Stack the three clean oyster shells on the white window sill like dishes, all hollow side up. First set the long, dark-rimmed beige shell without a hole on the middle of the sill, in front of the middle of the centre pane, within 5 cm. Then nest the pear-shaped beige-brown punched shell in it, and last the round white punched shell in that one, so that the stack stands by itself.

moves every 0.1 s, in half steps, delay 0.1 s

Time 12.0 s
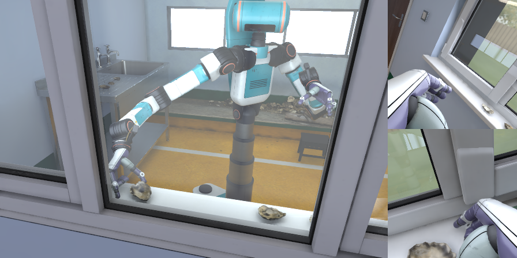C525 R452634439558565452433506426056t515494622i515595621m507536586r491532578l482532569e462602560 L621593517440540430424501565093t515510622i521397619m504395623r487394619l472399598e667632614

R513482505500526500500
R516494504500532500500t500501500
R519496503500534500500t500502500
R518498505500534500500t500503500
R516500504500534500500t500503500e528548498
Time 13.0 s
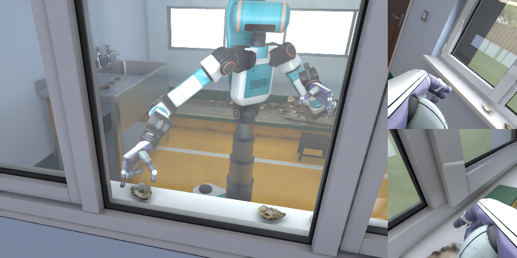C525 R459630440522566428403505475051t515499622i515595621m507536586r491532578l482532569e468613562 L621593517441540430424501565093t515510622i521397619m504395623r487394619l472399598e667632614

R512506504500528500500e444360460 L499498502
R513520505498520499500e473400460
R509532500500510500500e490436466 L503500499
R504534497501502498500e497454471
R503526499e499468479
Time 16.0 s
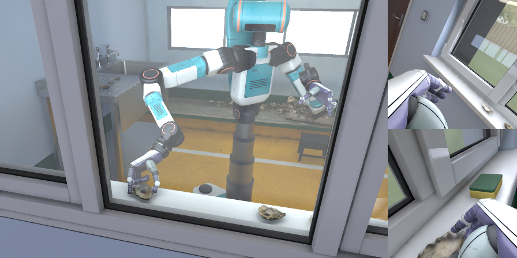C525 R460638439507565425400505495039t515504622i515582623m507534583r492531575l483531566e458581550 L621593517440540430424501565093t515510622i521397619m504395623r487394619l472399598e667632614

R500500500t500514499m500499496r500499496
Rm500499496r500499496l501500496 L501500498
Rt500513499m500499496r500499496
Rm500499496r500499496l501500497
Rt500512500m500499496r500499496l500500498
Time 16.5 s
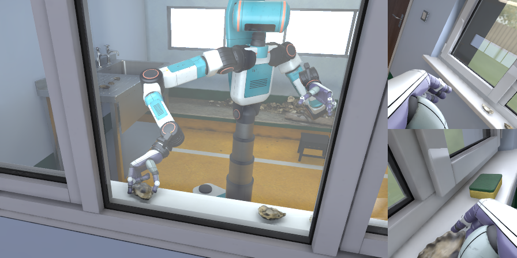C525 R460638439507565425400505495038t515505622i515583623m507532576r492529570l484530560e458581550 L621593517440540430424501565093t515510622i521397619m504395623r487394619l472399598e667632615

R500500500
R501500498m500500497r500500496l500501499
hold
Rt500514499m500501498r500500497
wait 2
R500484500t500512500m500500499r500500498
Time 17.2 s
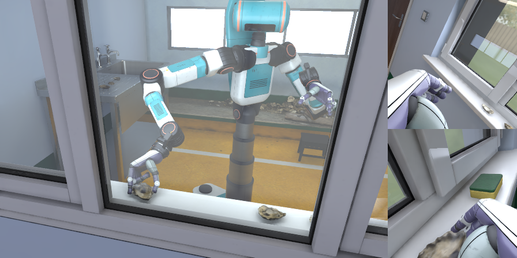C525 R460638439507565425400505495038t515505622i515583623m507532571r492529565l483531557e458581549 L621593517440540430424501565093t515510622i521397619m504395623r487394619l472399598e667632614

R502466501
R517460497500494500500
R534466490500484500500t501514499e499508506
R554482482500476500500e503510499
R567492478500470500500e505504489
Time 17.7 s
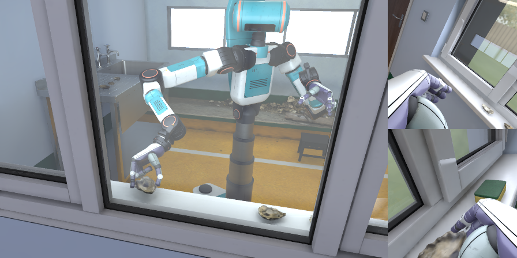C525 R464631438511566425401505490038t515504623i515582623m507532570r492528565l483531556e457582551 L621593517440540430424501565093t515510622i521397619m504395623r487394619l472399598e667632615

R573498476500468500500t501512500e505488480
R573498476500466500500
R573498476500466500500
R573498476500466500500t500514499
R574498477500468500500
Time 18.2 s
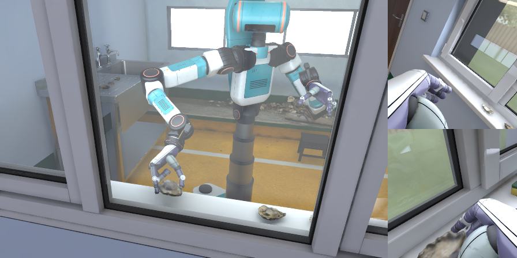C525 R484630431532566432408505461038t515504623i515582623m507532570r492529565l483531556e459579546 L621593517440540430424501565093t515510622i521397619m504395623r487394619l472399598e667632614

R574500477500468500500
R570500477500468500500t501512500
R563500478500470500500
R554504482500478500500
R542510488500486500500t501514499
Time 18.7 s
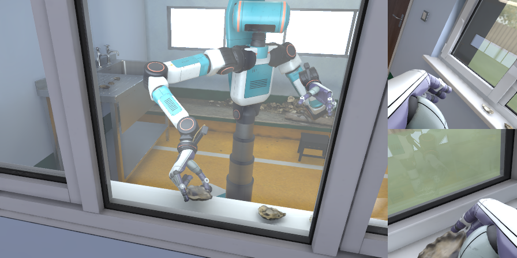C525 R505630425551566445424505435038t515504623i515582623m507532570r492529565l483531556e464570535 L621593517440540430424501565093t515510622i521397619m504395623r487394619l472399598e667632614

R526514493500492500500
R515516496
R510512498t500512500 L500500500
R508504497 L503500499
hold
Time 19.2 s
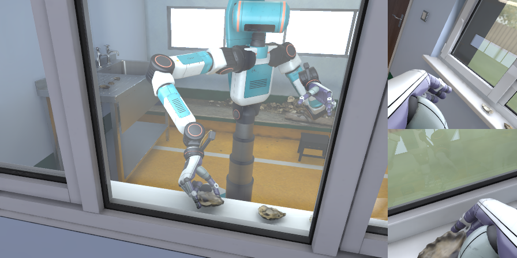C525 R512634423555566449429505430038t515505622i515582623m507532570r492529565l483531556e469563528 L621593517440540430424501565093t515510622i521397619m504395623r487394619l472399598e667632614

Rt501514499
hold
L500500500
R499502502t500512500e497508505
R499508502501500498500e496516504 Le499498502
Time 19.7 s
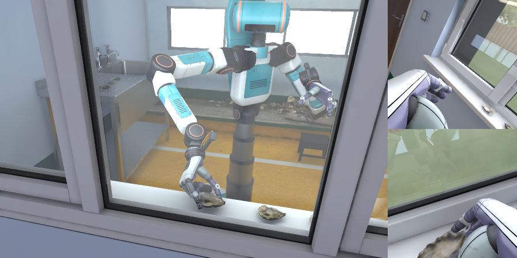C525 R512634422555566449429505430038t515505622i515582623m507532570r492529565l483531556e470562527 L621593517441540430424501565093t515510622i521397619m504395623r487394619l472399598e667632614

R497512501e499514502
R495512502t501514499
R500506500501500498500
hold
Rt501512500
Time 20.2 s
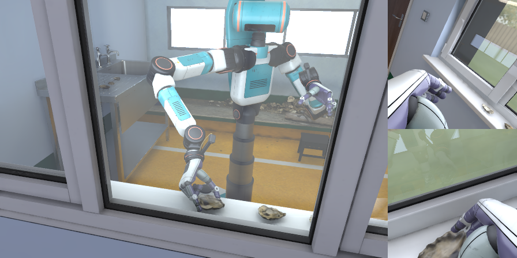C525 R512637423556566449429506430038t515505622i515582623m507532570r492529565l483531556e470564527 L621593517440540430424501565093t515510622i521397619m504395623r487394619l472399598e667632614

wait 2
Rt501514499
hold
R499502502
R500506500501498503500t500512500
R500506500
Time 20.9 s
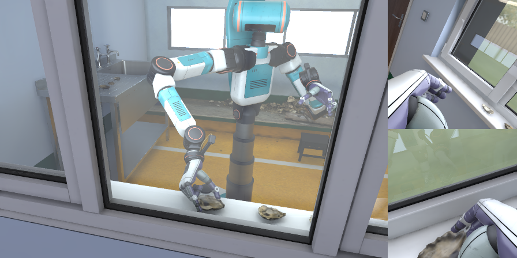C525 R512637422556566449429506430038t515505622i515582623m507532570r492528565l483531556e470564527 L621593517440540430424501565093t515510622i521397619m504395623r487394619l472399598e667632614

L499498502
R500500500t501514499
R500498500
R499498502
Rt501512500
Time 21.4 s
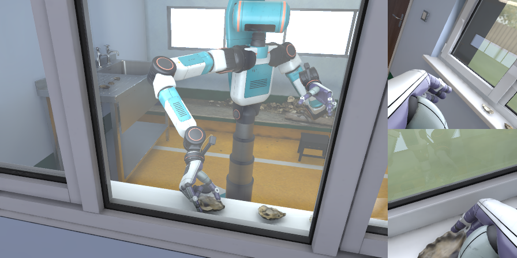C525 R512638422555567450429506430038t515505622i515582623m507532570r492529565l483531556e471564526 L621593517440540430424501565093t515510622i521397619m504395623r487394619l472399598e667632614

Rt500506500i500494500r500500499
R502500501t499500500i500501500r500500501l501500500
Rt500499500r499500500l499500500
Rr500500499l499500500
Rt500499500i500499500r500500499l500500501
Rt500499500i500501500l501500500
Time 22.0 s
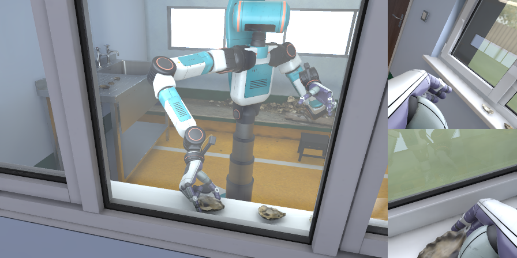C525 R512638422555567450429506430041t515502622i515585623m507532570r492528565l483531556e470564526 L621593517440540430424501565093t515510622i521397619m504395623r487394619l472399598e667632614

Rt500495499i500505499m500500501r500500501l501500501
Rt500496500i500509499m500501508r500501505l500500506
Rt500498500i500507499m500502509r500501506l500500509
Rt500502500i500503499m500502509l500499508
R500482500t500503500m499503509r499501503l499501507
R500454500t500503500m499502508r499501503
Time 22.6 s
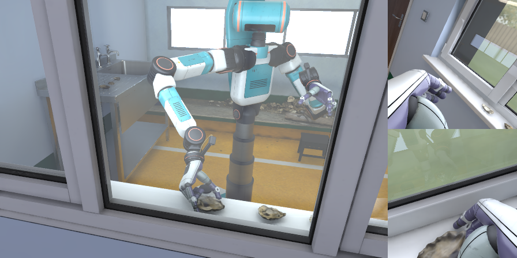C525 R512638423555567450429506429048t515500622i515592622m507534579r492529572l483530564e470564526 L621593517440540430424501565093t515510622i521397619m504395623r487394619l472399598e667632614

R502440510r499501503l500502505
R506444528m500501503r500501503
R510458534r500501503e472534546
R509472531l500501502e477532537
R507484522e489524521
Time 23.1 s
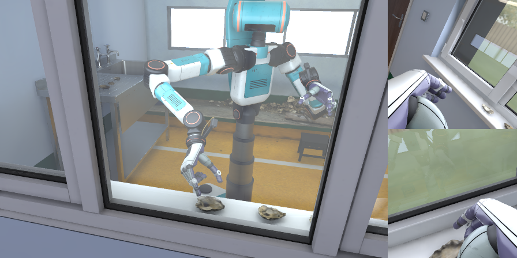C525 R513624428555567450429506430047t515502622i515592621m506536586r492531577l482532569e464569536 L621593517440540430424501565093t515510622i521397619m504395623r487394619l472399598e667632614

hold
hold
hold
hold
hold
Re500516504
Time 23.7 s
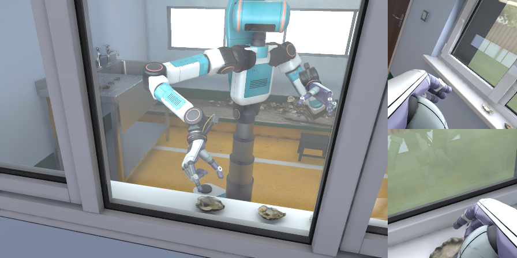C525 R514623430555567450429506430047t515502622i515592621m506536587r492532578l481533570e462572538 L621593517440540430424501565093t515510622i521397619m504395623r487394619l472399598e667632615

Re497526510
Re499536511
Re503550513
R500498500e506560514
Re511566514
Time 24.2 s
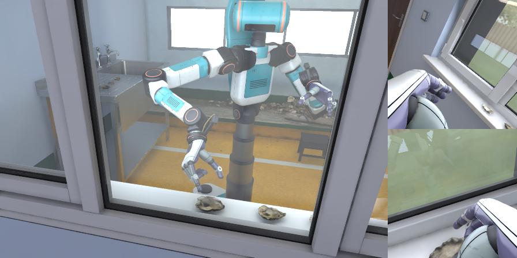C525 R514623430555567450429506430047t515502622i515592621m506536587r492532578l481533570e462580541 L621593517440540430424501565093t515510622i521397619m504395623r487394619l472399598e667632614

Re517574515
Re524578514
Re531580514
Re538578510
Re543576508
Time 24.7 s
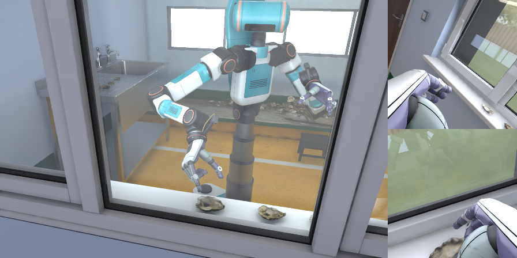C525 R514623430555567450429506429047t515502622i515592621m506536587r492532578l481533570e468600544 L621593517440540430424501565093t515510622i521397619m504395623r487394619l472399598e667632614

Re551574506
Re559570503
Re563566500
Re569560497
Re560546497
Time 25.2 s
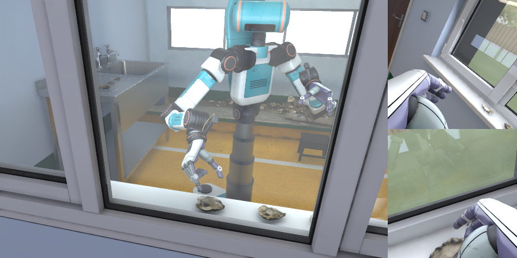C525 R514623430555567450429506429047t515502622i515592621m506536587r492532578l481533570e482620546 L621593517440540430424501565093t515510622i521397619m504395623r487394619l472399598e667632614

hold
hold
hold
hold
hold
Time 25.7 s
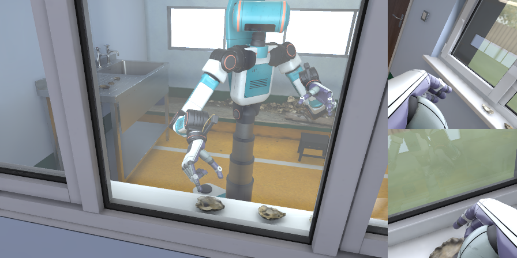C525 R514623430555567450429506429047t515502622i515592621m506536587r492532578l481533570e490626545 L621593517440540430424501565093t515510622i521397619m504395623r487394619l472399598e667632615

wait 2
R522502493498492499500t500505500i500496501
R542504483497484496500e513500484
R557506475494478495500e518500478
R568508472492472494500e517496475
R569508470492472494500e517490471
